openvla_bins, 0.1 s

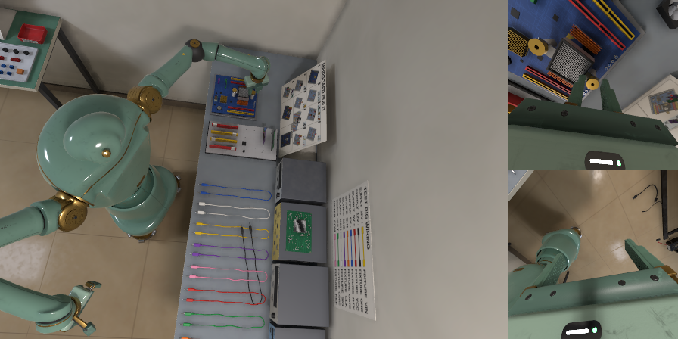R -537 427 943, -14 31 94, -42 84 -34, 110. L -4 -396 1505, -14 30 94, 93 -29 23, 29. Base. Camera 1371, 14 -31 -94

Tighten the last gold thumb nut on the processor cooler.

128 128 128 128 128 128 255 128 128 128 129 125 119 24 128 128 128
